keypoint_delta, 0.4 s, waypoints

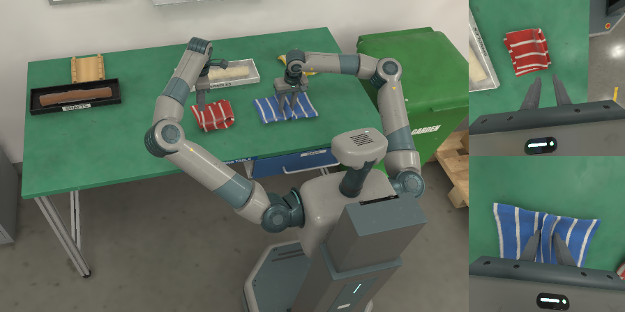R 280 1321 1258, 0 100 1, -97 0 -24, 35. L -70 1185 1138, 0 100 0, 23 1 -97, 29. Base. Camera 2195, 4 80 60, 100 -5 0

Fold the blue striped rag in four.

R498495500491500497510500502 L500500500 B500500500
